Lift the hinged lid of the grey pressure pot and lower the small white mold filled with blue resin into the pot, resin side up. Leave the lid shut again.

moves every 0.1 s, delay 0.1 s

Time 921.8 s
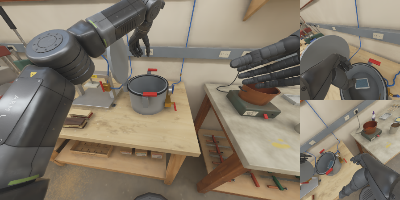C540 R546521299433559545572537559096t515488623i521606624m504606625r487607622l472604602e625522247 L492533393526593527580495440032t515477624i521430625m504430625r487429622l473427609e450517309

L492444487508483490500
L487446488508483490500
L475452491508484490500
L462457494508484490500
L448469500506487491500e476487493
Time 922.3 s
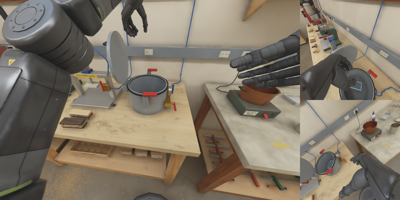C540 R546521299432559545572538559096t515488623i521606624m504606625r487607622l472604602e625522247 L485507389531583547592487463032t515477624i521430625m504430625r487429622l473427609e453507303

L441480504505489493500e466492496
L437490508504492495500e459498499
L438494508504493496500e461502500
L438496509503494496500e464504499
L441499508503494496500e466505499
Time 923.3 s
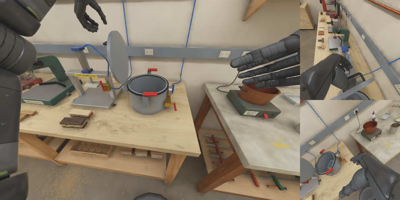C540 R546520299433559545572537559096t515488623i521606624m504606625r487607622l472604602e626522247 L442510395530572563596476483032t515477624i521430625m504430625r487429622l473427609e418514303

L504540499e479517502
L503534498
L502525498
L501514498
hold
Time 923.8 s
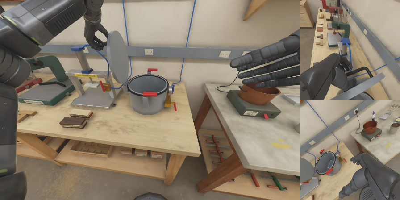C540 R546521299433559545572537559096t515488623i521606624m504606625r487607622l472604602e625522247 L443527394530572563596476483032t515477624i521430625m504430625r487429622l473427609e411521304

L500499499
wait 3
Lt500498501i500501501m500503500r500503500l500503500
Lt500496500i500503500m500505500r500505500l500505500
Lt500495500i500504500m500505500r500505500l500505500
Lt500494500i500505500m500505500r500505500l500505500
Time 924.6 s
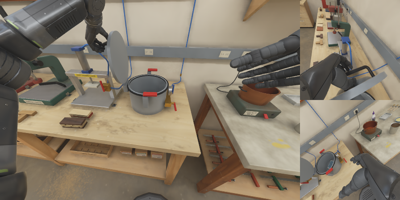C540 R546521299433559545572537559096t515488623i521606624m504606625r487607622l472604602e625522247 L443527394530572562595476483027t515475625i521432625m504433625r487432622l473430609e411521304

Li500504500m500505500r500505500l500505500
Lt500496500i500505500m500505500r500505500l500505500
Lt500495500i500505500m500506500r500505500l500505500
Lt499495500i500505500m500506500r500505500l500505500
Lt499495500i500505500m500506500r500505500l500505500
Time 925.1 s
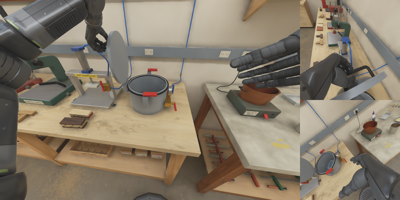C540 R546521299433559545572537559096t515488623i521606624m504606625r487607622l472604602e625522247 L444527394530572562595476483011t515467625i521440625m504442626r487441622l472439609e411521304

Lt500495500i500505500m500506500r500505500l500505500
Lt500495500i500505500m500506500r500505500l500505500
Lt500495500i500505500r500505500l500505500
Lt500498499i500501499m500501499r500506500l500505500
Lt501487495i500507497m500502498r500505500l500505500
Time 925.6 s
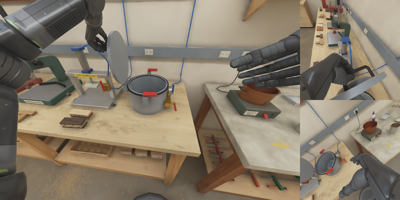C540 R546521299433559545572537559096t515488623i521606624m504606625r487607622l472604602e625522247 L444527394530572562595476483001t515463625i521444626m504449626r487447622l472446609e411521304

Lt503476490i499512495m501505497
Lt504469485i499517493m501507496
L500498499t505469484i499518491m501506496
L508495498500500500500t504472485i499519491
L520492498499500499500i499520491m500506497r500501500
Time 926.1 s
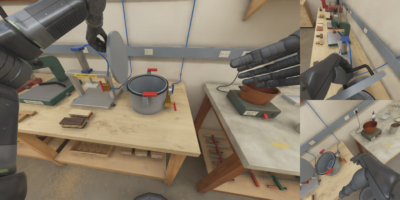C540 R546521299433559545572538559096t515488623i521606624m504606625r487607622l472604602e625522247 L445528394529573562596476483000t516455622i521444625m505452623r487452622l472450609e412521304

L537490497499501499500t503476487i498521490
L552489496498502498500t502480490i497523489
L561493495498502499500i499524489e542489508
L564498495498502499500
L563505495498502499500
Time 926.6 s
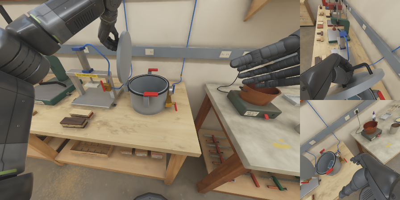C540 R546520299433559545572537559096t515488623i521606624m504606625r487607622l472604602e626522246 L464526393531575559595473483000t516452621i522444625m504454623r487453622l472450609e428517308

R500499499 L560511495497502498500
L558517495497501498500t503476487i498520491l500501500
L555522496497501498500
L552527496497501498500e537510505
L548532496497501498500t503480489i499519491m500504498e532511503
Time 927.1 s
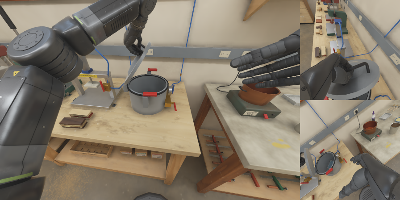C540 R546520299433559545572537559096t515488623i521606624m504606625r487607622l472604602e625522247 L491534392534577554594470483000t515451621i520444625m504454623r487453622l472451609e447520312

L543537496498501498500t504479488i500520491
L539540497498502498500t504477487m501505498r501503499
L535542497498502498500t504475486i495516493r501506498
L530547497497501497500
L523546497497500497500i500518492r501507497l502502499
